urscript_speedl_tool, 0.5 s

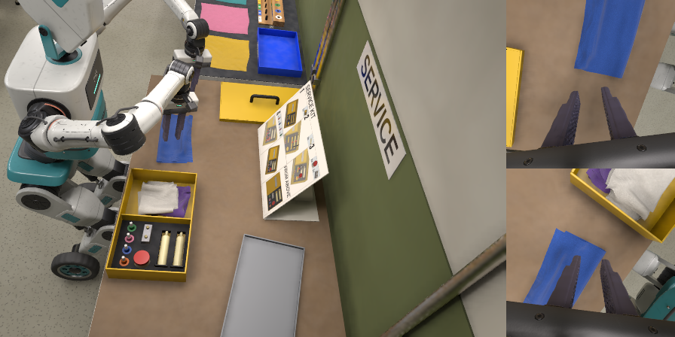R -147 1006 942, -12 99 -7, -90 -14 -42, 32. L -123 1012 1194, -14 99 -4, -91 -14 -40, 35. Base. Camera 1131, 10 77 63, 99 -13 0

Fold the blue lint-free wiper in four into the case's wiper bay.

speedl(in_tool([-0.113, -0.019, 0.014, 0.10, 0.14, -0.66]), a=5) # right
rq_move(186) # right
speedl(in_tool([0.019, -0.010, 0.006, 0.08, 0.05, -0.60]), a=5) # left
rq_move(178) # left
set_base([0.000, 0.000, 0.000])
